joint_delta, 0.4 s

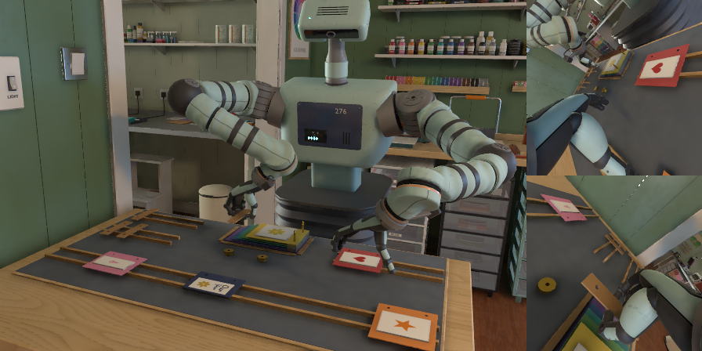R joints 101 40 -104 124 -135 124 -30, 353 -164 854, 1 -4 -100, 1 -100 4, 10, tips 15 23 90, 14 55 92, 5 37 55. L joints 65 53 -50 77 142 -98 -56, 525 193 873, 5 -6 -100, 41 91 -4, 81, tips 13 26 95, 18 -104 94, 3 -105 96. Torso joints 213. Base. Camera 1408 341 1267, -89 -37 -24, -39 92 2

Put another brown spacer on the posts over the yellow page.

R496332566410536558542490t500502499i501495498m500500500 L495497528338467542471500t500500500i500499500m500501501 B500500500
